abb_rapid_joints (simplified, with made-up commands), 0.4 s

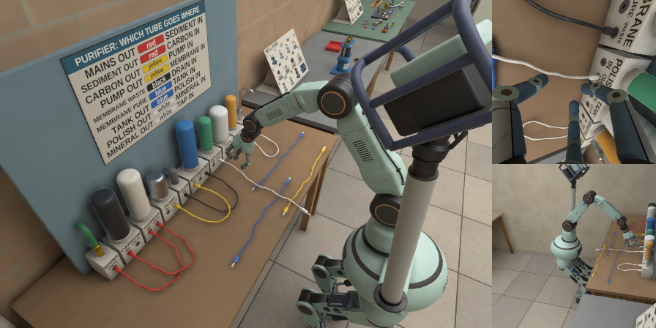R joints 6 24 98 0 24 14, 584 -66 901, 40 -6 -92, 86 -32 40, 47, tips 0 -52 147, 18 11 147, -18 11 146. Torso joints 204. Base. Camera 48 754 1766, 37 -63 -68, -86 -51 0
MoveAbsJ [5.8,24.0,97.9,-0.4,24.1,14.3], v10, fine, tool0;
g_MoveTo 47.1;
Set_thumb [0.0,-52.4,146.7];
Set_index [18.3,10.6,146.8];
Set_middle [-18.3,10.7,146.4];
Set_torso [203.5];
Set_base [0.0,0.0,0.0];

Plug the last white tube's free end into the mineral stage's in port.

MoveAbsJ [6.2,34.6,78.2,1.8,48.1,-1.9], v200, fine, tool0;
g_MoveTo 46.9;
Set_thumb [0.0,-52.8,146.5];
Set_index [18.2,10.6,146.8];
Set_middle [-18.7,10.6,146.6];
Set_base [0.1,0.0,0.0];
